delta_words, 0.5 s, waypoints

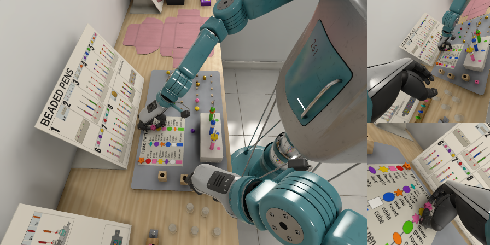R -123 655 404, -3 100 -1, -96 -3 -27, 8, tips 18 29 106, 18 60 108, 7 43 71. L 50 448 116, 0 100 0, 85 0 -53, 20, tips 15 -29 125, 24 -64 125, 7 -65 126. Base. Camera 660, -1 84 55, 100 1 0

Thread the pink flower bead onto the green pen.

R right 13 up 44 away 1 cw 2 tipright 1 close 1t500500500i500499500m500500500 L right 0t500500500i500499500m500500500
